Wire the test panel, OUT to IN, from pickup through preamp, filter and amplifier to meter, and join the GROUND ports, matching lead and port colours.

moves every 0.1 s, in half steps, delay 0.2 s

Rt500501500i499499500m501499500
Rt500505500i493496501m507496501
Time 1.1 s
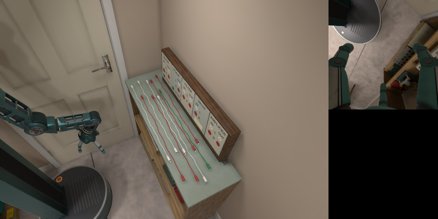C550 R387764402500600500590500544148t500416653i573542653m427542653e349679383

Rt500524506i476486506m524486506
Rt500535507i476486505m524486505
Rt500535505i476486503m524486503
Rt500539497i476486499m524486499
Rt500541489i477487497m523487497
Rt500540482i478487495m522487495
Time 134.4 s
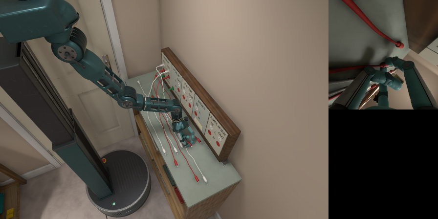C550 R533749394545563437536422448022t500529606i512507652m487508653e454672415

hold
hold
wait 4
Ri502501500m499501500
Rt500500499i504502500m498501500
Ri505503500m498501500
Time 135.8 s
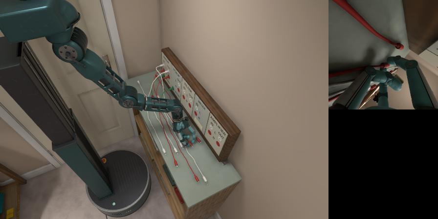C550 R534750394545564437537423448027t500529605i517510652m485509652e455672415

Ri498499500m504497502
Rm504498500
Ri498499499m504498498
Ri497498499m503498496
Ri496498498m501500496
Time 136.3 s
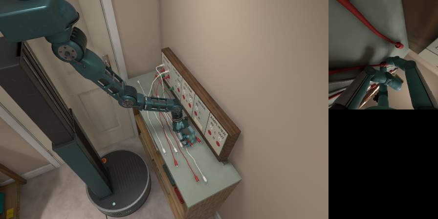C550 R533749395545563437537423448024t500529606i514508652m487508654e455672415

Ri486492494m514492491
Ri481489487m519489487
Rm519489487
Rm519489487
Ri482490489m519489487
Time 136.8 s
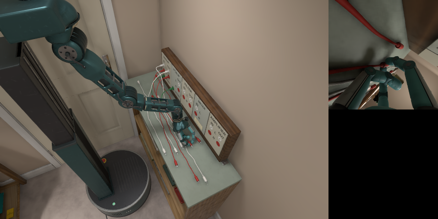C550 R534749394545563437536423448021t500529606i512507651m488507650e455672415

hold
Rt500500499
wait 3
R489512500t500500501
R489508500
R491502500
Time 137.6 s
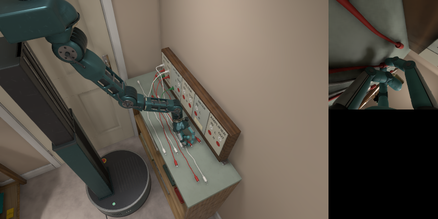C550 R534749394545564437536423448021t500529605i512507650m488507650e455672415

R493496499
R494476501
R494454507500498500500
R484442533500484500500t500500499i487493491m515492489
R472440559500470500500i489493492m513492490
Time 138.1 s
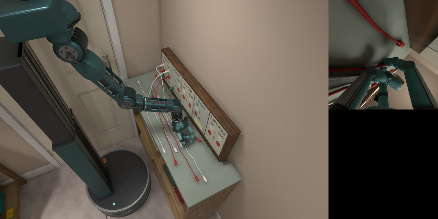C550 R532748394543565438537424447015t500529606i508505649m492505648e452673415

R463448583500456500500t500500499
R458458596500446500500
R456466603498440501500t500500501
R456468603498440501500
R459470600500440500500
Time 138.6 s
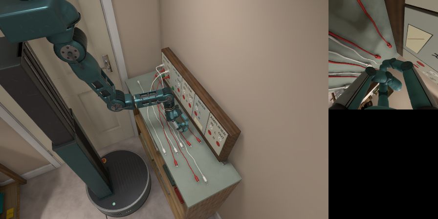C550 R526734410559565453551424459011t500529605i505503647m494503646e436679416

R458468598500440500500
R457468599500440500500
R457468599500440500500
R461468599501440502500t500500499
R467470598501442502500
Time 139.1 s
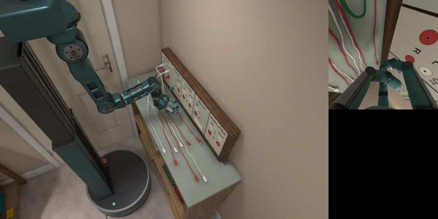C550 R514725440576565494565424495011t500529606i505503647m494503646e422681414

R481474594502446499500t500500499
R495480586502454499500
R513490562500470500500t500500501
R524500539501486502500
R521504517
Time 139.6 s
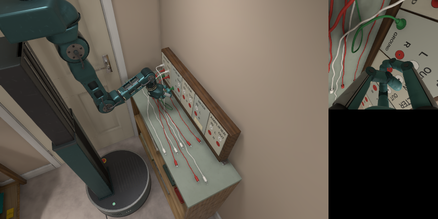C550 R508718465570565529560424525011t500529605i505503647m494503646e425681418

R509502505500498500500
hold
hold
Rt500500499
hold
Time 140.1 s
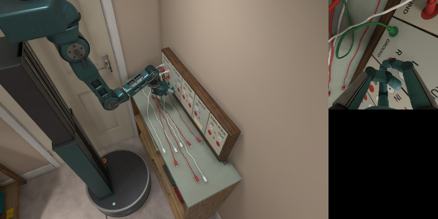C550 R511718468569566531560424527011t500529606i505503647m494503646e428680419

Ri507504505m503498500
Ri510506505m494503504
Rm492505505
Rt500500501m491505505
Rm494503503
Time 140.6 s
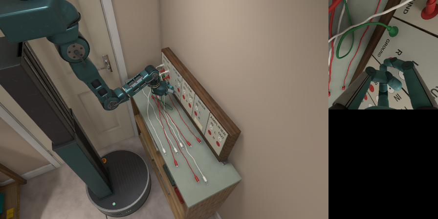C550 R511718468569566531560424527018t500529605i512507651m493504649e428680419

hold
hold
hold
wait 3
R489482496
R480466485500504500500
